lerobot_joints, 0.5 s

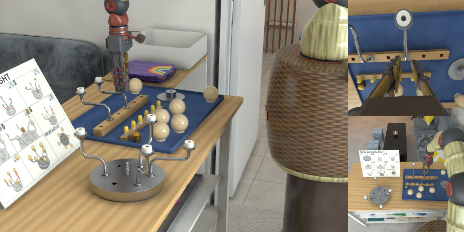R joints 19 46 23 70 0 45 1, 668 -224 977, -6 2 -100, -34 -94 0, 26. Torso joints 411. Base. Camera 436 1673 1602, 3 -93 -36, -100 -3 0
{"j1.pos": 19.4, "j2.pos": 45.7, "j3.pos": 23.1, "j4.pos": 69.8, "j5.pos": 0.0, "j6.pos": 44.7, "j7.pos": 0.6, "grip.pos": 20, "t1.pos": 411.2, "forward.pos": 0.0, "left.pos": 0.0, "turn_left.pos": 0.0}

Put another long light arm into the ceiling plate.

{"j1.pos": 19.5, "j2.pos": 48.6, "j3.pos": 23.8, "j4.pos": 68.2, "j5.pos": 0.0, "j6.pos": 42.6, "j7.pos": 0.5, "grip.pos": 20, "t1.pos": 411.1, "forward.pos": 0.1, "left.pos": 0.0, "turn_left.pos": 0.0}
